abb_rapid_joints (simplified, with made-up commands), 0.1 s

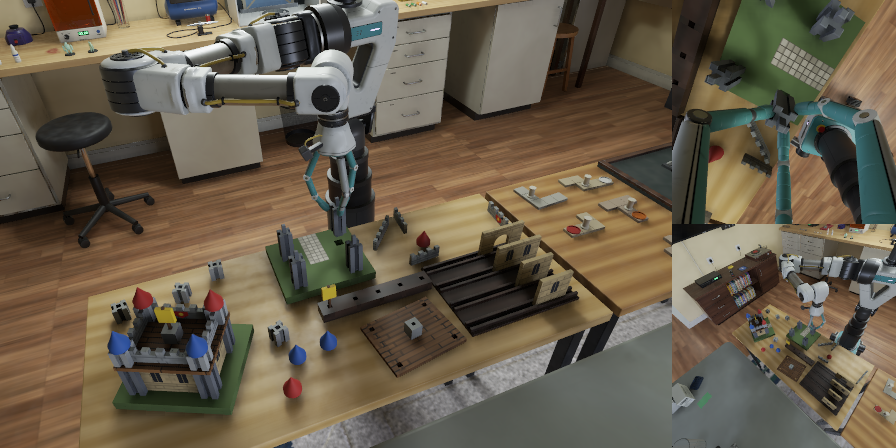R joints 110 73 -102 128 -85 90 66, 356 -258 122, 0 0 -100, -98 19 0, 26, tips 0 -18 198, 19 10 199, -17 9 199. Torso joints 276. Base. Camera 1082 -665 720, -69 38 -61, 51 86 -4
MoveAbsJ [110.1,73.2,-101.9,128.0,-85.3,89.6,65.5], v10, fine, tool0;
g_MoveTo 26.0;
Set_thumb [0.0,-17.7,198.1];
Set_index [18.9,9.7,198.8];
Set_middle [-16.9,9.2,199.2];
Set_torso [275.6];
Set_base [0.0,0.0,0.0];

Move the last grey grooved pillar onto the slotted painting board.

MoveAbsJ [108.0,73.2,-102.7,128.4,-87.6,87.6,64.9], v150, fine, tool0;
g_MoveTo 11.2;
Set_thumb [0.0,-10.3,196.4];
Set_index [4.1,4.5,193.9];
Set_middle [-1.4,2.9,193.5];
